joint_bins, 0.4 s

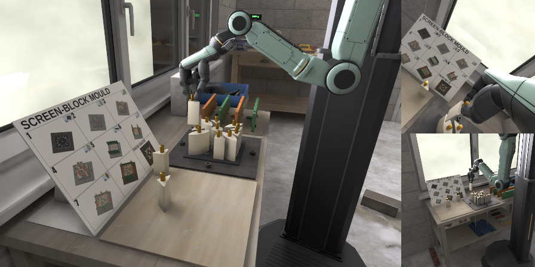R joints 65 -1 122 -2 -81 4, 294 -426 234, 3 -5 -100, 35 -93 5, 0, tips 19 42 148, 22 68 150, 8 54 76, -13 52 68. Torso joints 765. Base. Camera 1012 54 466, -78 -48 -40, -53 84 2

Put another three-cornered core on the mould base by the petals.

168 121 125 146 138 105 0 128 128 128 128 128 128 128 128 128 128 128 128 128 128 128 128
